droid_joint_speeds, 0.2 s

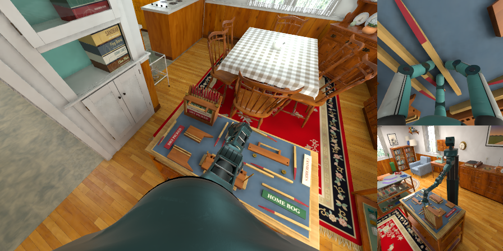R joints 34 43 34 27 -44 136, 568 -289 885, 0 0 -100, -100 8 0, 26, tips 0 -22 153, 18 11 152, -18 11 152. Torso joints 802. Base. Camera 104 1 1687, 59 1 -81, 1 -100 0

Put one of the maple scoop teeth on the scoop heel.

[0.00, 0.00, -0.01, 0.00, 0.00, 0.00, 0.88, 0.000, 0.017, -0.002, -0.014, -0.008, 0.000, 0.014, -0.008, 0.000, 0.000, 0.000, 0.000, 0.00]
